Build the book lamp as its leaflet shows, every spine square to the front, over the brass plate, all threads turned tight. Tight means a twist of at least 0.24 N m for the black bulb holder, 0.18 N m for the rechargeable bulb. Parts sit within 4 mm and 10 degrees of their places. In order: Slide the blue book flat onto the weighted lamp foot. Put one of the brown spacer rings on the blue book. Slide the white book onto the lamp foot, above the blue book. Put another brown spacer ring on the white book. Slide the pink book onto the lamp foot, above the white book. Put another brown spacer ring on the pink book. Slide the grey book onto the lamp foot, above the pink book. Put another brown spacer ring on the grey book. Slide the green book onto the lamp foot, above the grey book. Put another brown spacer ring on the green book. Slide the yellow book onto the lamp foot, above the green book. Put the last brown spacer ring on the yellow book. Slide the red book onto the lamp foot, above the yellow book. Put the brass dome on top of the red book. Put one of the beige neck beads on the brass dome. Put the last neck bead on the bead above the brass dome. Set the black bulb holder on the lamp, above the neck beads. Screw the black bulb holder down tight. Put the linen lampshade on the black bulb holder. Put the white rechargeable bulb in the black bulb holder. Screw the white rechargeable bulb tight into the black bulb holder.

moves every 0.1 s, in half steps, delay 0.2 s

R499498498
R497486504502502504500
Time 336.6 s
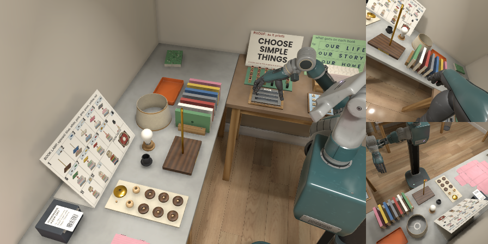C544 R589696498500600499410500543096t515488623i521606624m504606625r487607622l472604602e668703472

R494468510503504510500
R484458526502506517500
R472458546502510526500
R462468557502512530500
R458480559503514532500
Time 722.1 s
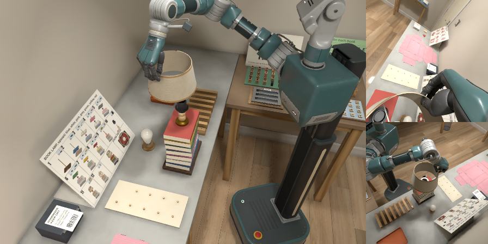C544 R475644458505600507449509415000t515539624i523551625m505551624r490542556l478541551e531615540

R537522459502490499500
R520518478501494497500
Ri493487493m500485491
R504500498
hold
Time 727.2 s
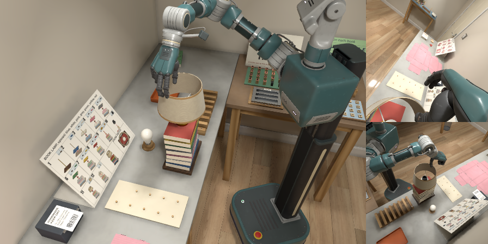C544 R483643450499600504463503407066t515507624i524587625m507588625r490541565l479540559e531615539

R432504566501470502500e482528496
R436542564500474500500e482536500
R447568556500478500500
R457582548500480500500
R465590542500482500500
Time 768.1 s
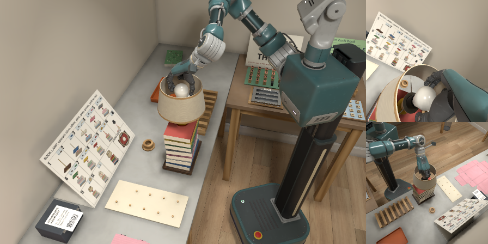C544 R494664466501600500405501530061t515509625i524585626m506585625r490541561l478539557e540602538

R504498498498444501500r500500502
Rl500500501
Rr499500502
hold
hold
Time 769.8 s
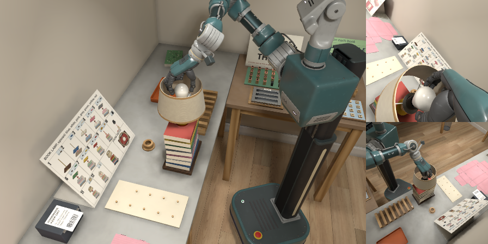C544 R494665467501600500401501489054t515512625i524582626m506581625r490540566l479539560e542610550

Rt500499500i500499500m501500500
Rt500507499i499497499m500497499r500500499l500500499
Rt501516498i499493499m500494498r500500497l500500497
Rt501521497i499490499m500490498l501500497
Ri499490499r500500497
R503498496t502520497i499488499m500489498r500500497l501501498
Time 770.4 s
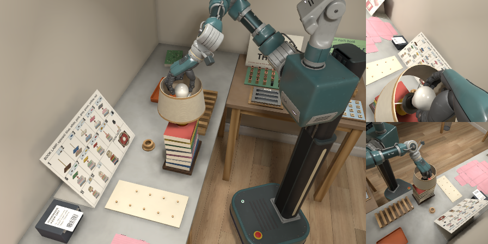C544 R494665467501600500401501489049t515515624i524579625m506579625r490540563l479539557e542610550

Ri499488498l501501498
R504496496r500500497l500500498
Rt502521496l500500498
Rr500501497l500500498
hold
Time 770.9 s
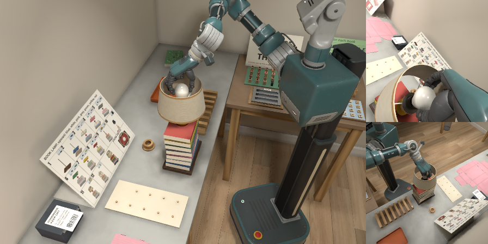C544 R494665467501600500401501489048t515515625i524578625m506578625r490540560l479540554e542609550

R503498496500508500500r500501498l500501498
R503498496500522500500
R503498496501534502500
R504496498503538501500t505521496r500502499l500501499
R504496498502540499500
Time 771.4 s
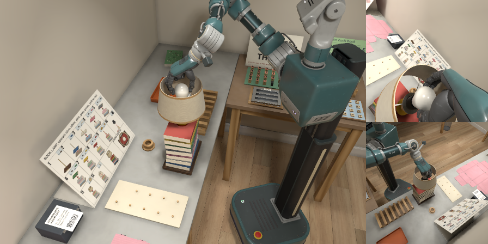C544 R494665467501600500400501503048t512515624i524578625m506578625r490541557l478541551e541607547

R504498498500540500500e495478464
R504496498500532500500t508521497i498490499m499488497
hold
Rt510521497
hold
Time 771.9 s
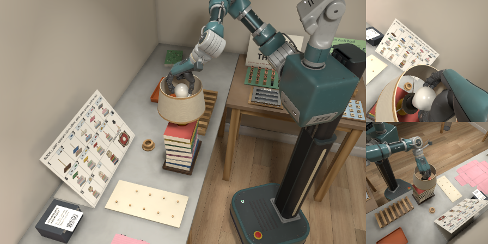C544 R494665467501600500404501529048t511515624i525578625m507579625r490543556l478542551e540603539

Rt511521496
hold
hold
hold
hold
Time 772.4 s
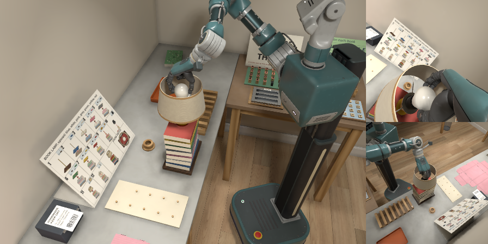C544 R494665467501600500404501529048t513515624i525578626m506579625r490543556l478542551e540603539

R504496498500518500500
R504496498501534502500t510521496i497489498
R503496496503542501500
R503496496502538499500
R504496500500526500500
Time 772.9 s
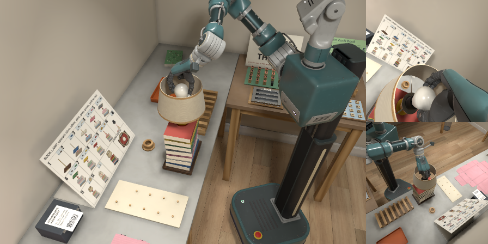C544 R494664467500600500411500546048t515515624i524578625m506579626r490543556l478542551e539601534

hold
Rt504520497
hold
Rt502515498i499493499m499490498
Rt501505499i500498499m500497499
Rt500499500i500501500m500501500
Rt500499500i499501500m500501500
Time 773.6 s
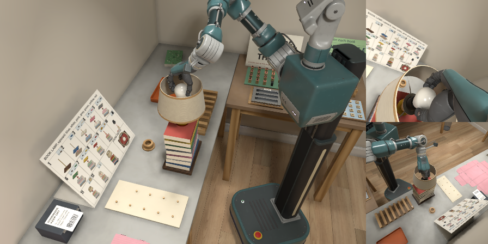C544 R494664466500600499416501555048t519516625i524577625m507580626r490543556l478542551e539600532

Rt499498500i499501500m500501500
Rt499498500i499501500m500502500
R501500497t499495500i500505500m500505500r500499501l500499501
Rt498495500i500506500m500504500r500497503
Rt497497500i500504500r500498506l501498505
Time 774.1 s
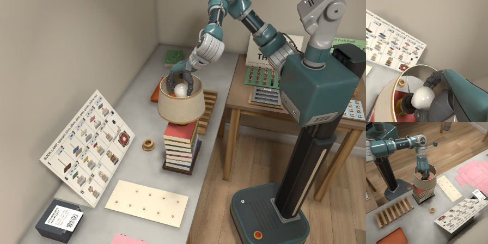C544 R494664467500600500417500556053t519513625i524581625m507582626r490543556l478542551e539600532

Ri500501500l501499503
Rt498500500r500500503l501499506
Rr500500502
Rr500500502l500499504
Rr500500502
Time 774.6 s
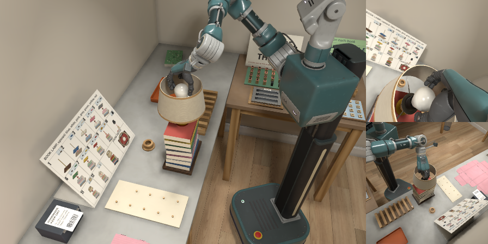C544 R494664467501600500417501556062t516508625i524586625m507585626r490540562l479540556e539600531

Rr500500502l500500501
Rr500500502
hold
R504500498
hold
hold
R502500499
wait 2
R504500500t500504500i500495500m500495500
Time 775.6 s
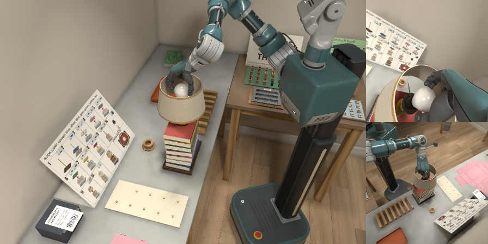C544 R494664467501600500417501556062t515508625i524586625m507585626r490540566l479539560e538600531

R505500502
Rt500504500i500495500m500494500
Rt499504500i500495500m500494500
Ri500495500m500494500
Rt500500499i500499500m500499499
Rt501508499i499497499m500496498r500500499l500500499
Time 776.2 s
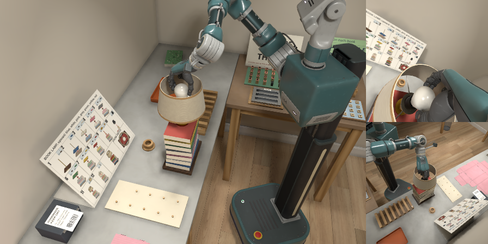C544 R494664467500600500417501556051t515512625i524579625m507578626r490540566l479539560e539600532

Rt501517498i499494499m499493498r500500497l501500497
R504498498500502500500t501521497i499491499m499490498
R504498498500516500500t501519497r500500497l501501497e501492484
R504498498500530500500t501520497i499488499m500488497r500500497
R504498498502538499500t503520497r500500497l500500498
R504498500502540499500t506520497r500500497l500500498
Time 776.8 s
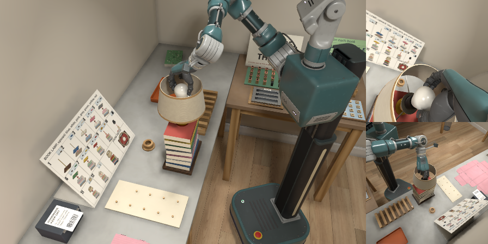C544 R494664467501600500423501564048t512515624i524578625m506578625r490540562l479540556e539599529

R504498500502540499500
R504498498501536502500t510520497r500501497l500501498
R501498497501524502500t511521497l500501498
Rt513521497l500501498
R500498496500504500500t514521497i497489498m499491498r499501499
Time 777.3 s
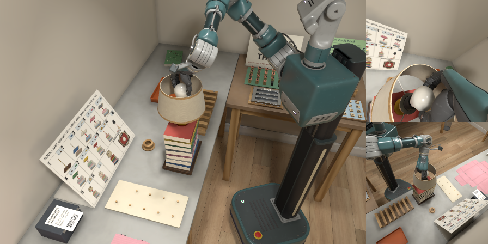C544 R495665468501600500444500583046t509515624i525577626m506575625r491541558l479540553e537598523

hold
Rt512516499i498492499m500493499l500501499
R498496496t504505500i500497500m500498500r501500500l500501500
Rt500499500i501500500m501501500l500499500
Rt500499500i500501500m500501500l500499501
Rt501499500i500502500m500502500
Rt501498500i500502500m500502500
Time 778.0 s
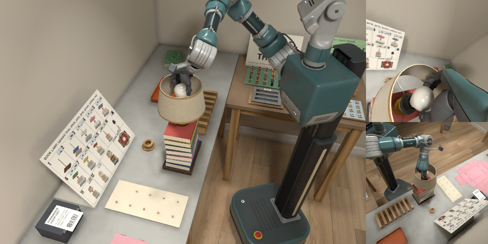C544 R495664468501600500446500584049t508513624i525579626m506577626r491541557l478541552e537598521

Rt502495500i500505500m500506500r500499502l501500501
Rt505491500i500508500m501511499r499499502l500500503
Rt505494500i499506499m500508499r499499505
Rt504498501i499503500m500504500l500499502
R504496498t502501500l500500502
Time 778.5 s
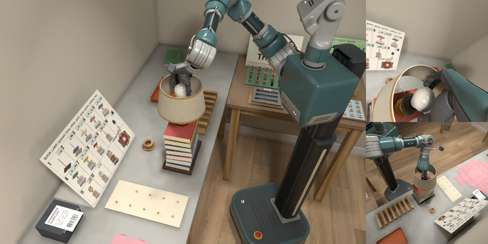C544 R494664467501600500447500585065t511506624i525586626m506586625r490540559l478541554e537598521

R504480498r500500502l500500502
R504456498t501500500r500500502e513484500
R504428498r500500502l500500502e522476500
R512412501r500500502e529474503
R541422511r500500502l501500501e535474520
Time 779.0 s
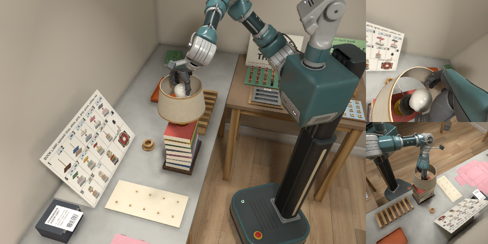C544 R494658468501600500447500585067t514506624i524588626m506588625r490540564l478541557e540595522

R575442525l501499502e542476539
R599462533e548478550
R606474536l500499501e548484550
R599482531e543488545
R584484525e539492537
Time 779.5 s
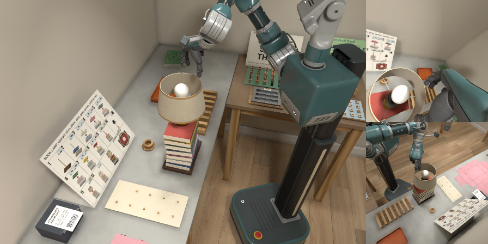C544 R510642473500600500446500584067t515505624i524588626m506588625r490540566l479540560e551589531

R563488518e530494528
R542492512
R523496506
hold
hold
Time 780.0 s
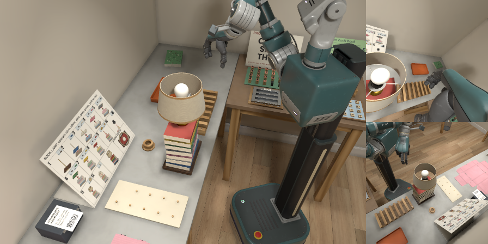C544 R526639479500600500446500584067t515505624i524588626m506588625r490540566l478539560e558587537

hold
hold
hold
hold
hold
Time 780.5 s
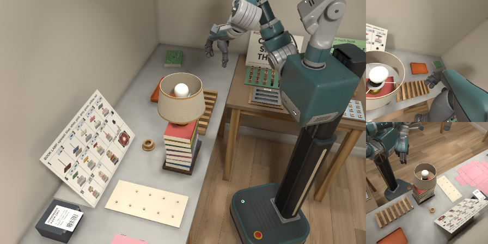C544 R527639479501600500447501585067t515505624i524588626m506588625r490540566l478539560e558587538

hold
hold
hold
hold
hold
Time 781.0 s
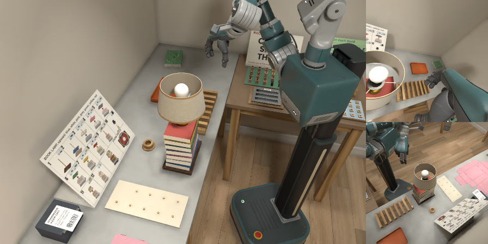C544 R527639479501600500447501585067t515505624i524588626m506588625r490540566l478539560e558587538

done
